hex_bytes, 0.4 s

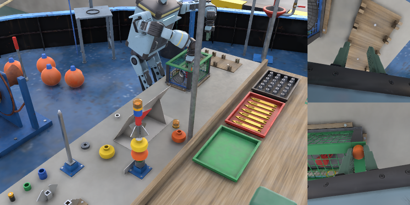R 282 1099 2013, 1 100 0, -44 0 -90, 23. L 487 1052 2496, 0 100 0, 45 0 89, 40. Base. Camera 1300, 0 58 82, 100 0 0

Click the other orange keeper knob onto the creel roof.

7F78068167FC81A7FFA3F800800800800800800A39800800800
